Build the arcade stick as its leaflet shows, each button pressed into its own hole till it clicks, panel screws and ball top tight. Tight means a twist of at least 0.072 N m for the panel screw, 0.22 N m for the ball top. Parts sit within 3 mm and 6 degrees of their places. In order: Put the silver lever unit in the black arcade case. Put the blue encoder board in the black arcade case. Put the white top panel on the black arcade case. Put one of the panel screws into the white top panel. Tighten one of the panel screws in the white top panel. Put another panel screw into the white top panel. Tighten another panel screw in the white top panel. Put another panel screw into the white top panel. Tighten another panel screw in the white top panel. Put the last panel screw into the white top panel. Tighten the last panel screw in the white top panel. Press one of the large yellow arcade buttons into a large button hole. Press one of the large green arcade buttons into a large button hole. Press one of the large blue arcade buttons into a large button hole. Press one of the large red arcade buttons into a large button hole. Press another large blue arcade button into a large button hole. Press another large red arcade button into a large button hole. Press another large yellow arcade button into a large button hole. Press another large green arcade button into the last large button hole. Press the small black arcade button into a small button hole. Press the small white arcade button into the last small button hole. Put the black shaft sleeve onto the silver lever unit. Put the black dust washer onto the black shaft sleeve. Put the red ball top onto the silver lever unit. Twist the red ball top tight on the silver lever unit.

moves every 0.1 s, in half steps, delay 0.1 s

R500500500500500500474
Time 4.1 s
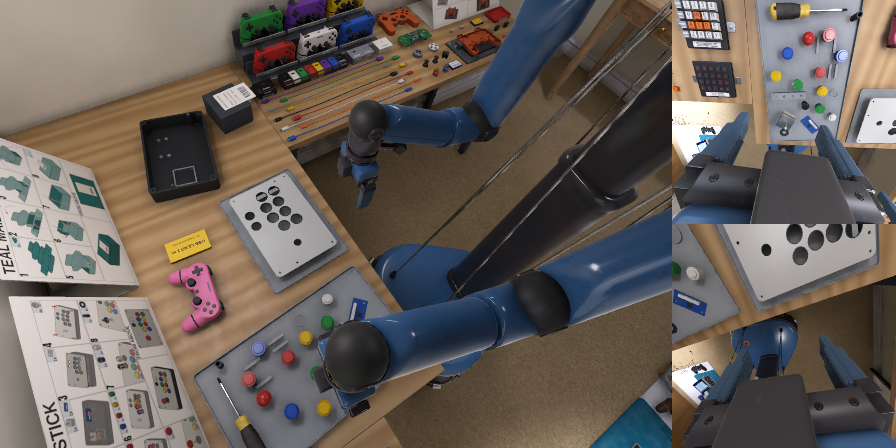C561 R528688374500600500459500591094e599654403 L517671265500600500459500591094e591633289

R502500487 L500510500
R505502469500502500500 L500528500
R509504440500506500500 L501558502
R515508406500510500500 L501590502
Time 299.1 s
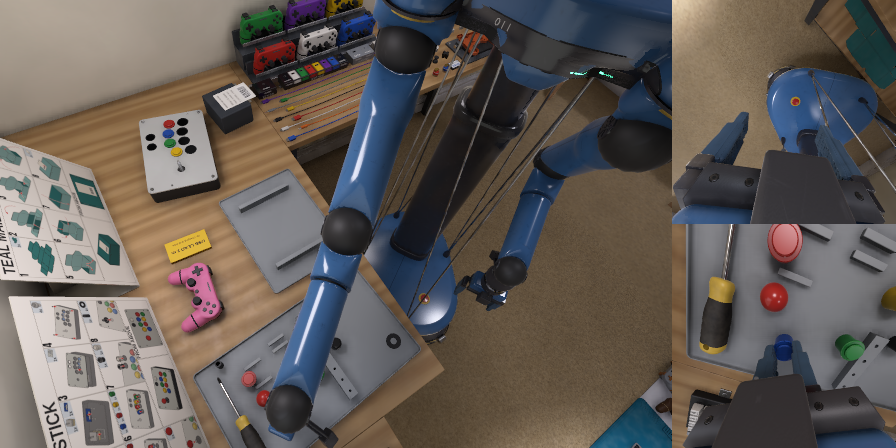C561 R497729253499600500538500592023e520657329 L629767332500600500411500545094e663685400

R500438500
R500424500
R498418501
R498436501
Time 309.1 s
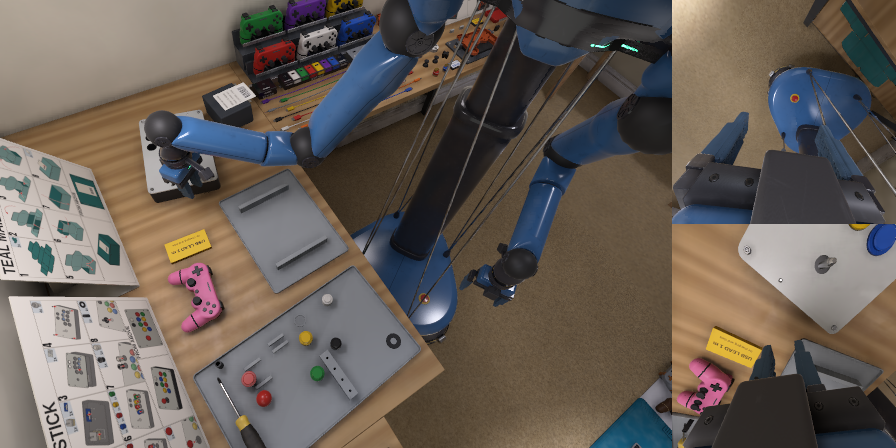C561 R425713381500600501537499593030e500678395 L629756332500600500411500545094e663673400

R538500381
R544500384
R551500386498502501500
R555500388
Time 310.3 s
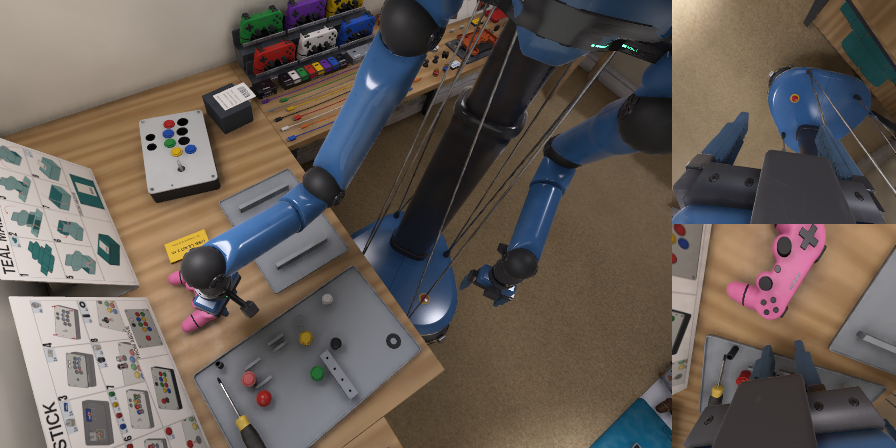C561 R458713304500600501538499592030e509672363 L629756332500600500411500545094e663673400

R542498383
R542504386
R533526406
R522550437
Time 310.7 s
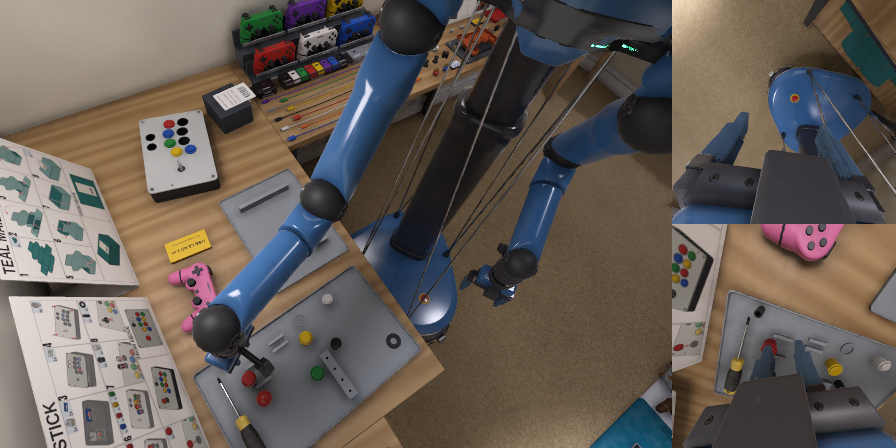C561 R468714279500600501538499592030e509661346 L629756332500600500411500545094e663673400

R510554468
R502544490
R497524500
hold
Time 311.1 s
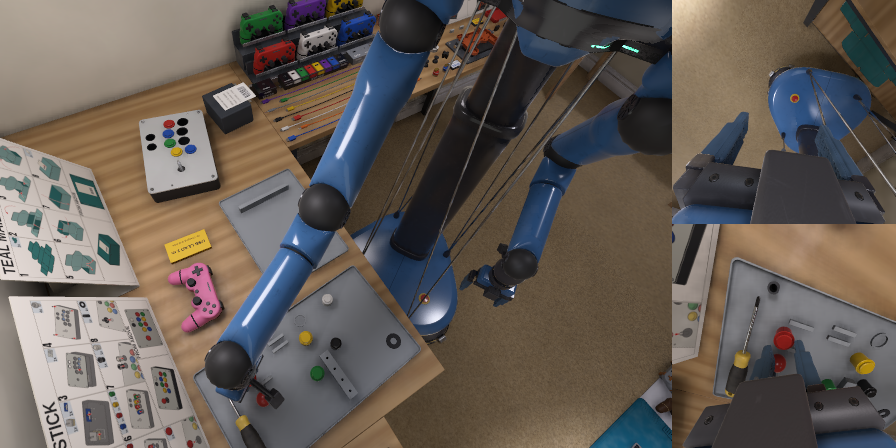C561 R472724270500600501538499592030e509653339 L629756332500600500411500545094e663673400

R497500500
hold
hold
R500508500500502500500
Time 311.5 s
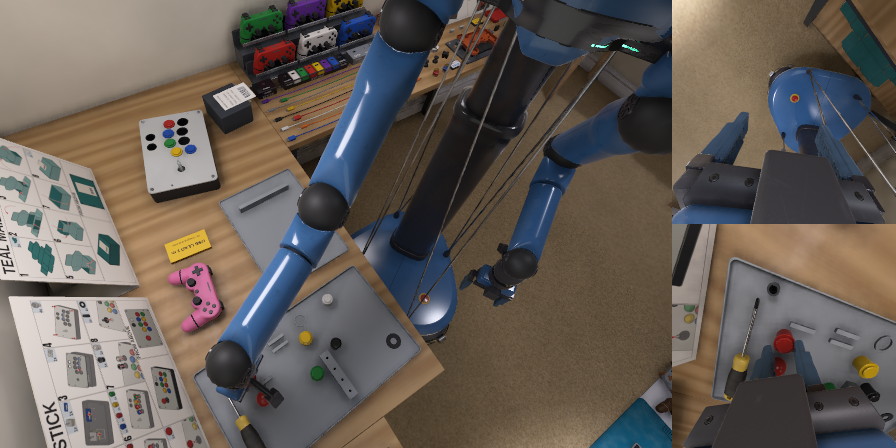C561 R471726270500600500538500592030e509652339 L629756332500600500411500545094e663673400

R501518502
R501520502
R500518500500500503500
R500510500
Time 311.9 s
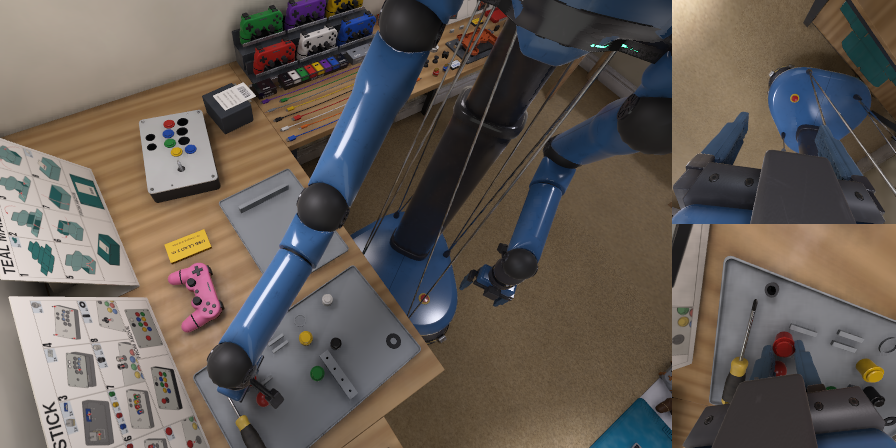C561 R471729270500600500539500592030e508651338 L629756332500600500411500545094e663673400

R501504502500500500500
hold
R498500501500500500486
hold
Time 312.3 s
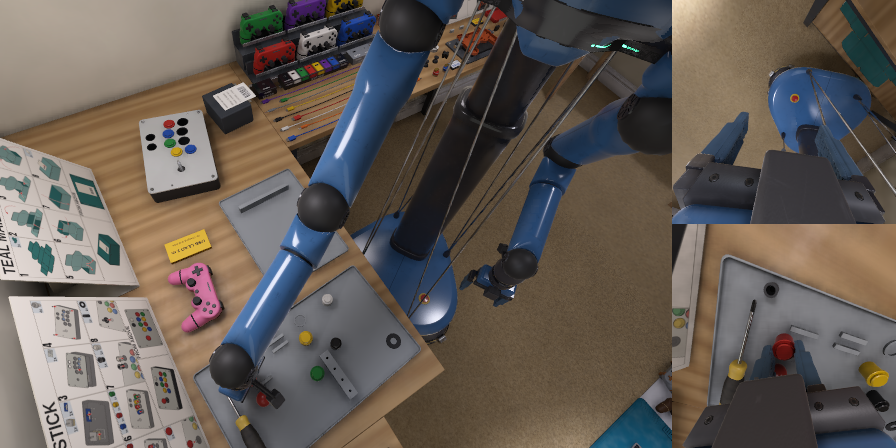C561 R472730270500600500539500592030e509651338 L629756332500600500411500545094e663673400

hold
hold
hold
hold
R500494500
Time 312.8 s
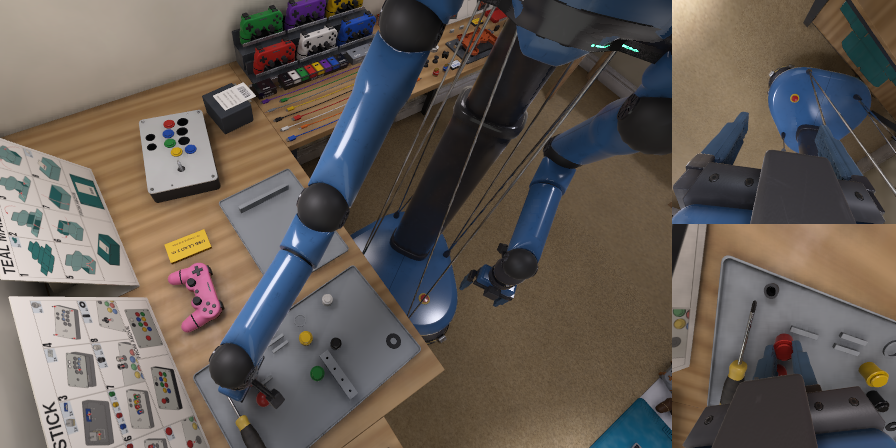C561 R471730270499600500539500592024e509651338 L629756332500600500411500545094e663673400

R500484500
R500466500
R500446500
R500428500
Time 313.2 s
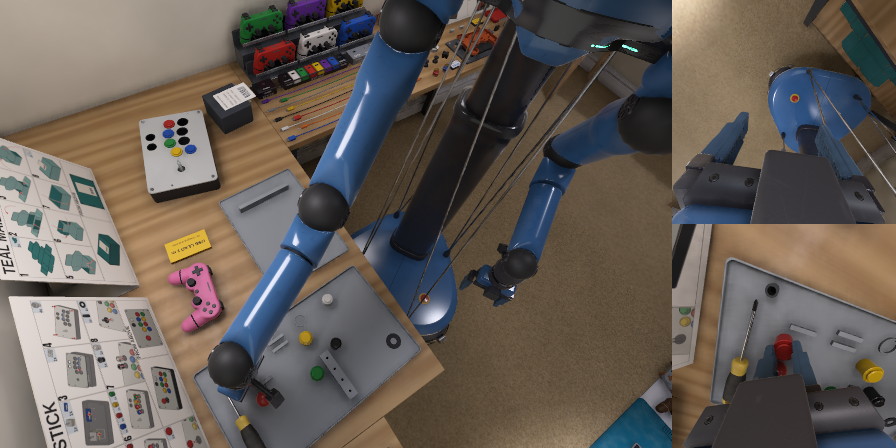C561 R471726270499600500539500592024e509653339 L629756332500600500411500545094e663673400

R501418502
R500426500
R500448500
R500470500
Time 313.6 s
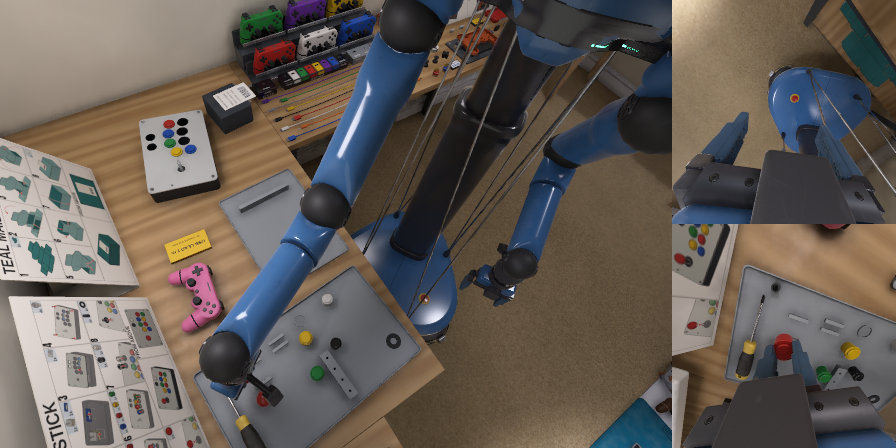C561 R471710270499600500539501592024e510655340 L629756332500600500411500545094e663673400

hold
hold
hold
hold
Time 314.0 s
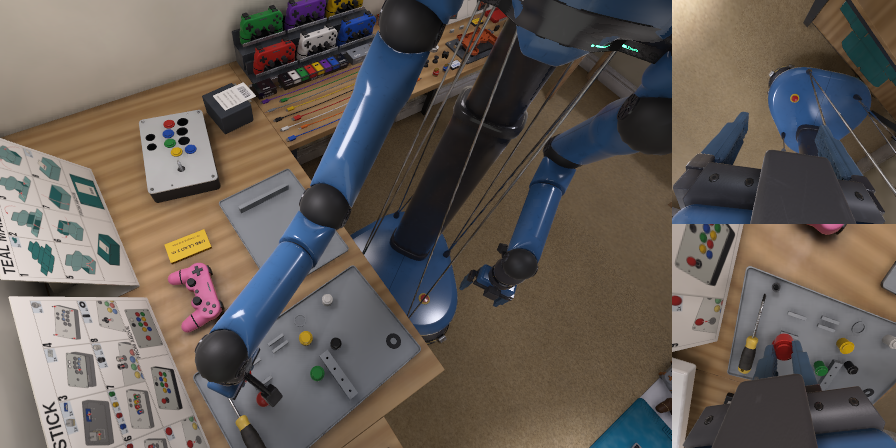C561 R471706270499600500539500592024e510654340 L629756332500600500411500545094e663673400

R494500515
R486500536
R473500567
R464500593
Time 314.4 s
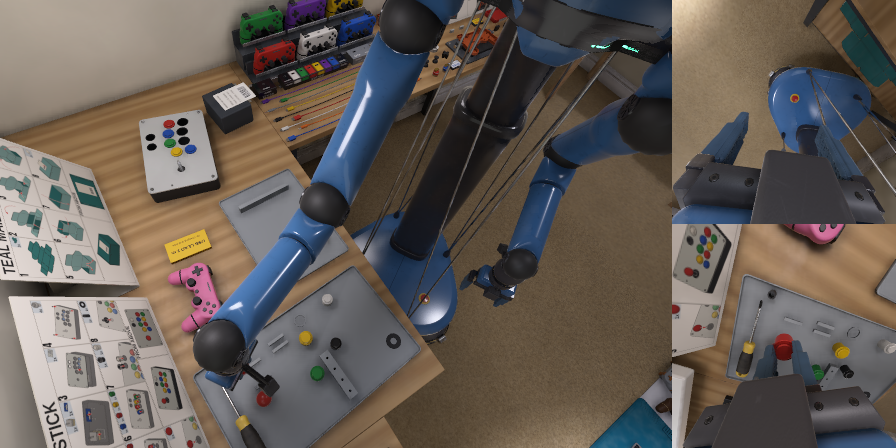C561 R469706275499600500539500592024e510657343 L629756332500600500411500545094e663673400

R458500609
R454500612502500499500
R446500606
R435500600
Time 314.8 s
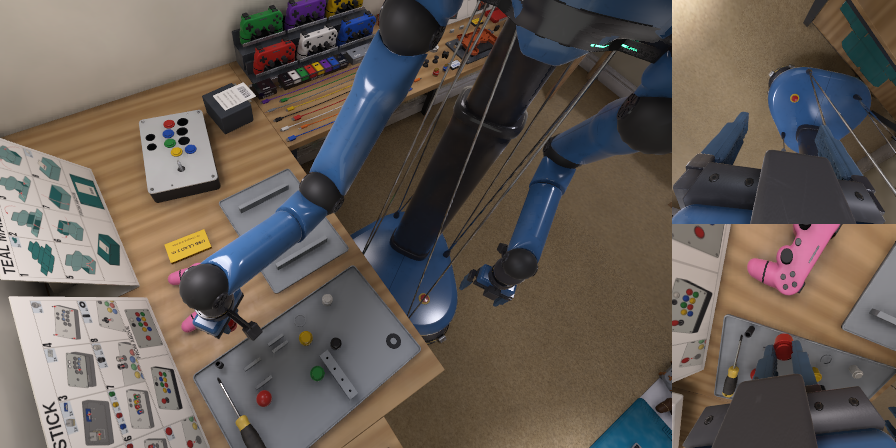C561 R459706299500600499539501592024e508668357 L629756332500600500411500545094e663673400

R425500595
R421500593
R424500593
R428500595
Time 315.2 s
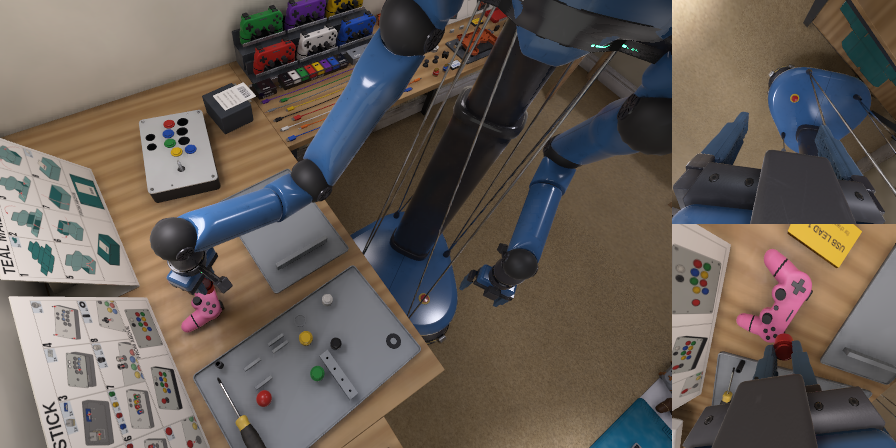C561 R443706320500600500539500592024e503671367 L629756332500600500411500545094e663673400

R432500599
R437498603
R443498606
R449500606
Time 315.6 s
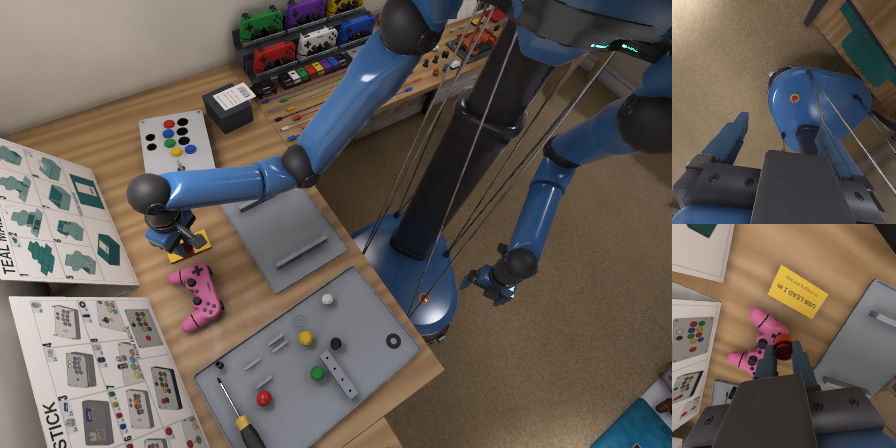C561 R428706342500600500539500592024e496671376 L629756332500600500411500545094e663673400

R454500610
R459500613
R463500615
R469498615
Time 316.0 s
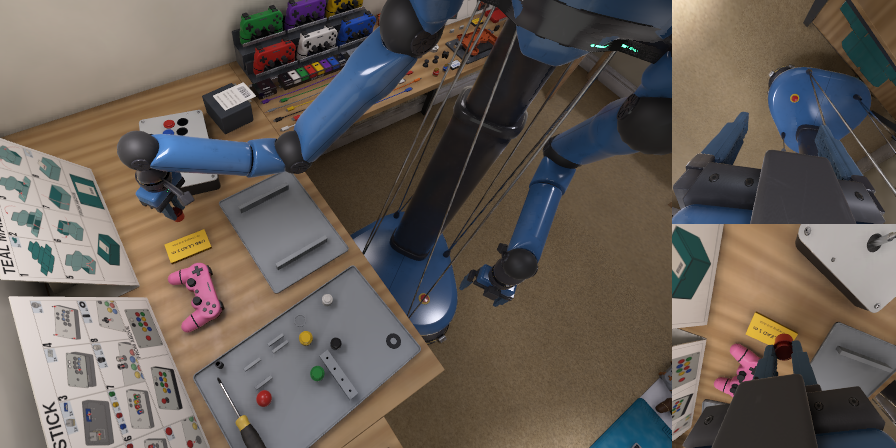C561 R418706367500600500539500592024e492671387 L629756332500600500411500545094e663673400

R476498617
R483500619
R490500618
R493498619
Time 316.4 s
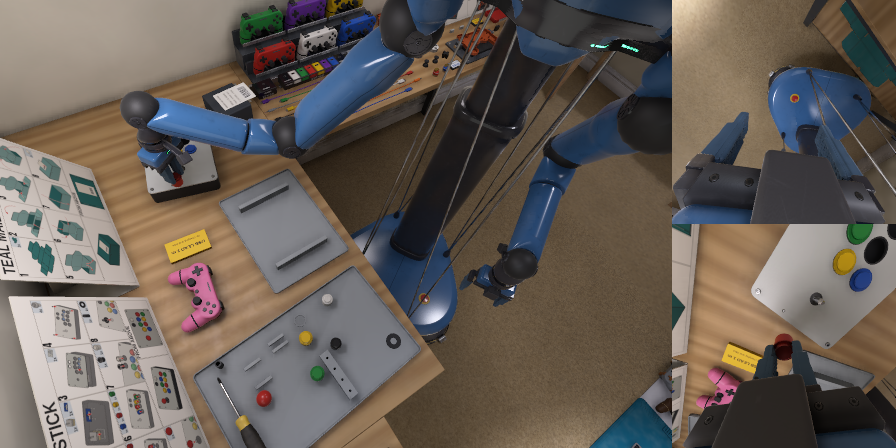C561 R413706393500600500539500592024e490671398 L629756332500600500411500545094e663673400

R494498620
R491500620
R481502613
R471506605
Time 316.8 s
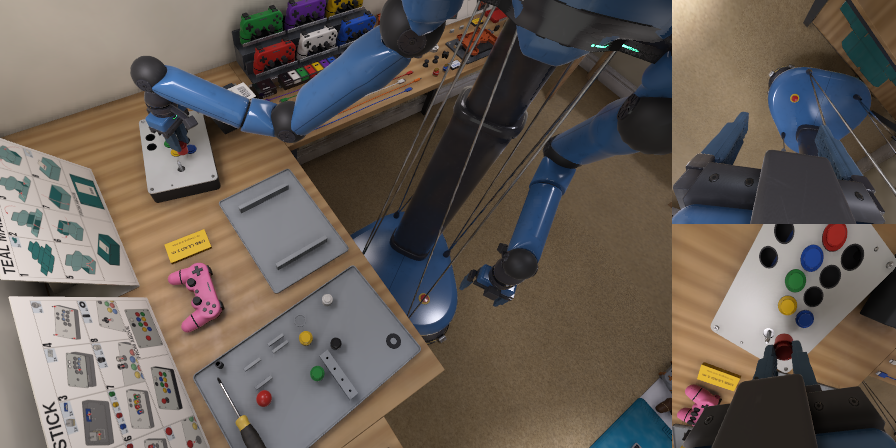C561 R411707419500600500539500592024e488670409 L629756332500600500411500545094e663673400

R473524580
R482540550
R490544522
R497536505
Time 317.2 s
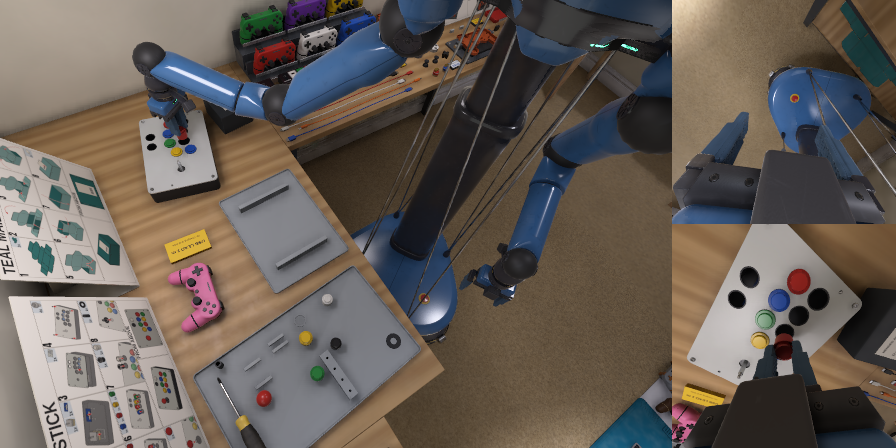C561 R406713435500600500539500592024e484665417 L629756332500600500411500545094e663673400

R500520500
hold
hold
R499500498
R499502498
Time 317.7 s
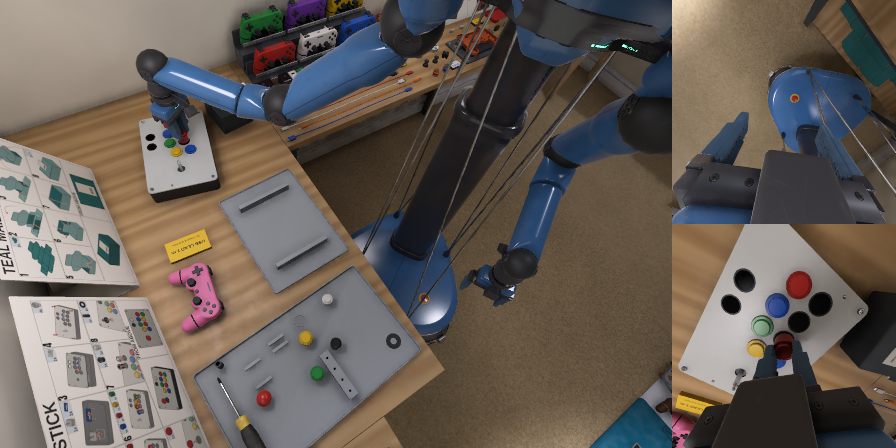C561 R406717435500600500539500592024e484665417 L629756332500600500411500545094e663673400

R499506498
R500510500
R500518500
R502526499
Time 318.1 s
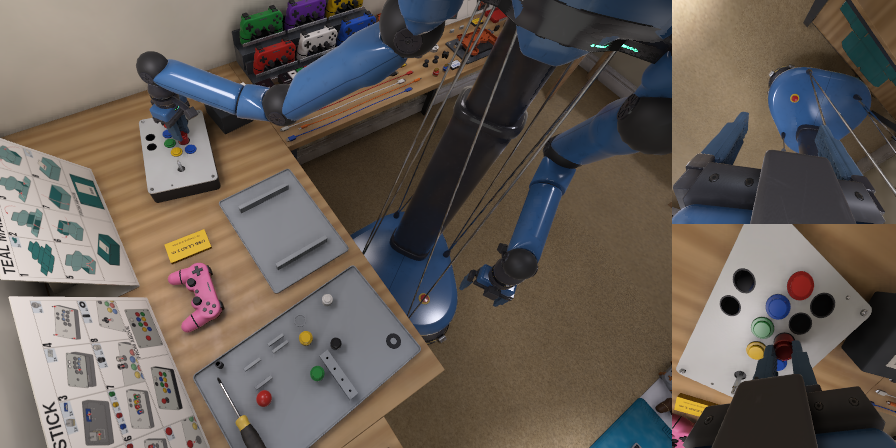C561 R406719435500600500539500592024e484665417 L629756332500600500411500545094e663673400

R502526499
R500524500
R500520500
R500518500
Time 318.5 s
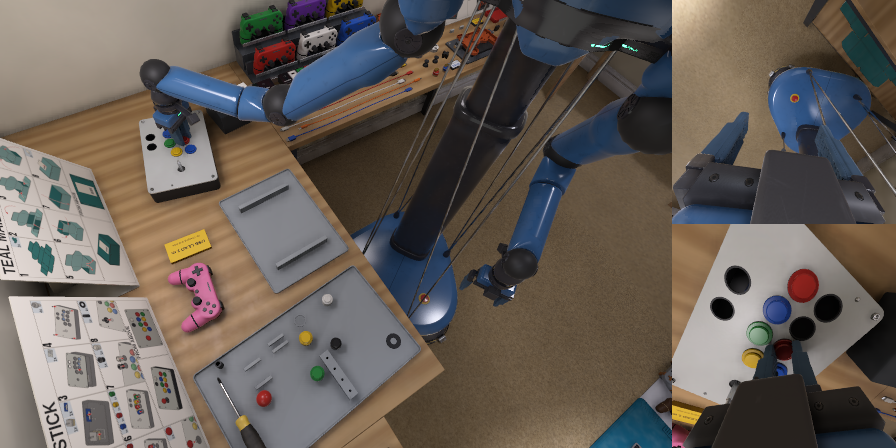C561 R406724435500600500539500592024e484665417 L629756332500600500411500545094e663673400

R500518500
R500516500499500498500
R500506500
R500494500
